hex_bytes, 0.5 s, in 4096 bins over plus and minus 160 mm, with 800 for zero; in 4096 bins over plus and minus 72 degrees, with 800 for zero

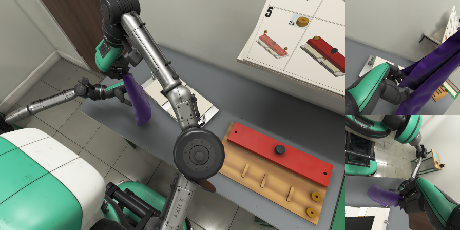R -196 474 385, 14 95 28, -92 23 -32, 0, tips 16 43 123, 21 55 125, 4 52 124, -12 48 122, -28 51 109. L -199 670 401, 77 30 -57, -60 0 -80, 28, tips 15 -26 124, 21 -69 125, 4 -69 125, -13 -70 121, -27 -72 109. Base. Camera 783, -9 89 44, 100 10 0

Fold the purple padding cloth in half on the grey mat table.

800800800800800800FFF800800800800800800800800800800800800800800800803806812800800800B10800800800800800800800800800800800800800800800800800800
